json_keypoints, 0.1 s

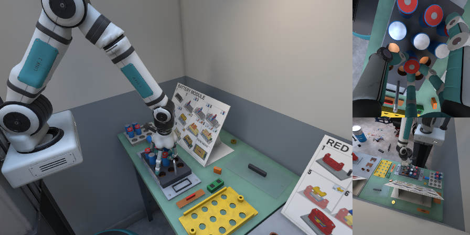R 469 -79 90, -1 22 -97, 88 -46 -11, 26, tips 0 -21 146, 89 -29 145, 12 17 146, -13 17 146, -90 -29 145. Base. Camera 234 -721 656, 38 78 -49, 87 -48 -10
{"arm": {"points": [470.6, -105.5, 206.5, 449.0, -68.1, 92.2, 489.7, -89.3, 86.9], "thumb": [0.0, -21.1, 145.7], "index": [89.3, -29.0, 145.2], "middle": [12.3, 17.4, 146.0], "ring": [-12.5, 16.8, 146.1], "little": [-89.8, -29.4, 145.0]}, "base": [0.0, 0.0, 0.000]}

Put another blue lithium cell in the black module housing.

{"arm": {"points": [470.2, -105.9, 201.7, 455.1, -71.7, 86.6, 482.9, -86.2, 82.9], "thumb": [0.0, -5.1, 137.1], "index": [88.9, -29.0, 145.3], "middle": [4.5, 5.3, 138.4], "ring": [-3.4, 4.0, 138.1], "little": [-89.4, -29.4, 145.2]}}
